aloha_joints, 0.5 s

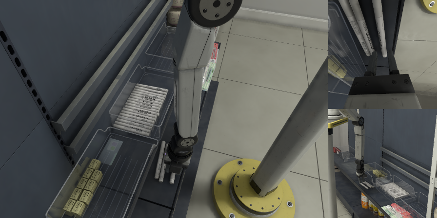R joints 20 122 62 0 -10 109, 379 -98 38, 11 -4 -99, -78 62 -11, 24. Camera 574 198 719, -31 -58 -75, -89 46 1
[0.350, 2.121, 1.078, -0.006, -0.176, 1.899, 0.35]

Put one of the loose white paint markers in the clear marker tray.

[0.348, 2.202, 0.952, -0.005, -0.131, 1.900, 0.35]
